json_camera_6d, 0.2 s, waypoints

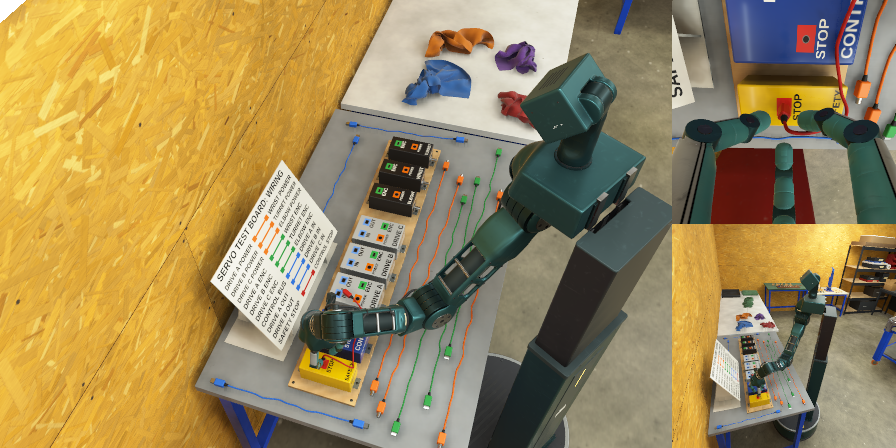R -34 321 1564, 5 62 79, 67 57 -48, 31, tips 0 -24 152, 21 12 152, -20 12 152. Base. Camera 1556, -5 -62 -78
{"arm": {"position": [-0.034, 0.321, 1.564], "rotation": [0.743, -0.549, 0.383, 0.667, 0.565, -0.485], "gripper": 0.031, "thumb": [0.000, -0.024, 0.152], "index": [0.021, 0.012, 0.152], "middle": [-0.020, 0.012, 0.152]}, "base": [0.000, 0.000, 0.000]}

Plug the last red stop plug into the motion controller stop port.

{"arm": {"position": [-0.035, 0.311, 1.551], "rotation": [0.742, -0.550, 0.383, 0.668, 0.565, -0.485], "gripper": 0.031, "thumb": [0.000, -0.023, 0.153], "index": [0.021, 0.012, 0.152], "middle": [-0.021, 0.012, 0.152]}, "base": [0.000, 0.000, 0.000]}
